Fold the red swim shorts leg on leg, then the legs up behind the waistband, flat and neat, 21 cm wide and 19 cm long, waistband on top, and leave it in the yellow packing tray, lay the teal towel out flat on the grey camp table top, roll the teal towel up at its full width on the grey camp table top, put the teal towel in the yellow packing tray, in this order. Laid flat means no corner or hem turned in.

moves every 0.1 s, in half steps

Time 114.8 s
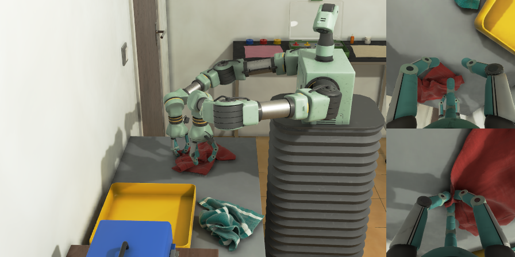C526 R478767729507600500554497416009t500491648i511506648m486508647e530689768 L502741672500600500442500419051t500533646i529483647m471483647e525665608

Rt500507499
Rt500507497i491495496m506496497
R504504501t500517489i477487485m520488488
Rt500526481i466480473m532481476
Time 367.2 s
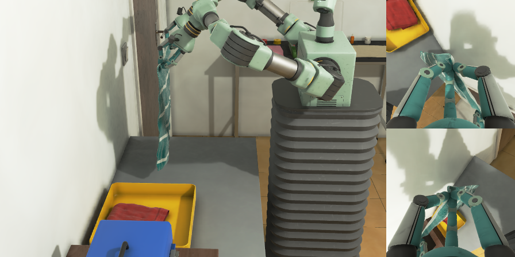C526 R471647732436577505577564498001t500489645i510503647m500505646e550603787 L469648680436577504423436501001t500514645i507498646m498497644e534613613

R450502516502498506500 L455504516502498506500
R450502516502498506500 L454504515502498506500
R450502516502496508500 L454506515502498506500
R450504516 L454508515502498506500
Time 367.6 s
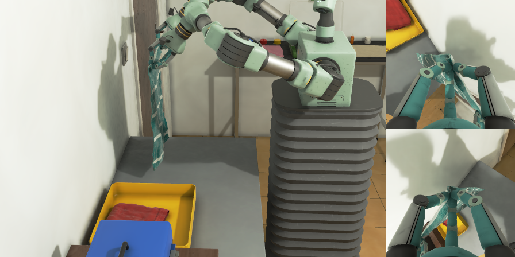C526 R462648735434575504575566500001t500489645i510503647m500505646e547606786 L460649683434575504425434500001t500514645i507498646m498497644e530615618

R450504516500498506500 L454508515502498508500
R450506514500498506500 L454510515500498508500
R450506514500498508500 L454508515500498508500
R450508514502498508500 L454510513500498506500
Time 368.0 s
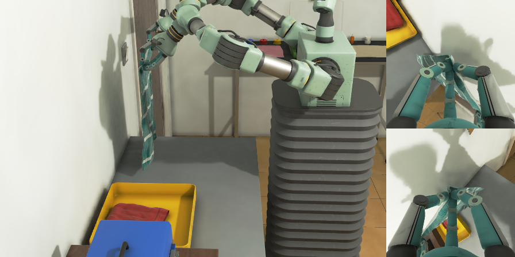C526 R452649738431573503573569502001t500489645i510503647m500505646e544610784 L452651685431572504428431498001t500514645i507498646m498497644e528619622

R450508514502498508500 L456510512502498506500
R452510513502498506500 L456512512502498506500
R452510513500498506500 L454512513502498506500
R452512513500498506500 L454512513502498506500
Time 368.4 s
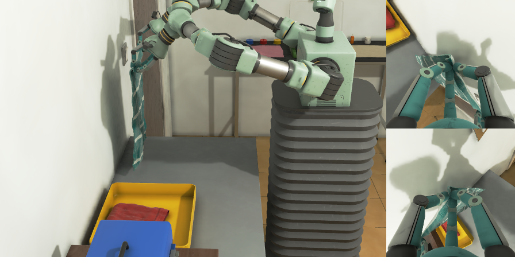C526 R443651740429570503570571503001t500489646i510503647m500505646e540615782 L443654687429570503430429497001t500514645i507498646m498497644e525622628

R451512511500498508500 L454514513502498506500
R453514511 L458514512500498506500
R459512509502498506500 L461512510500498506500
R469508506 L471508506500498506500
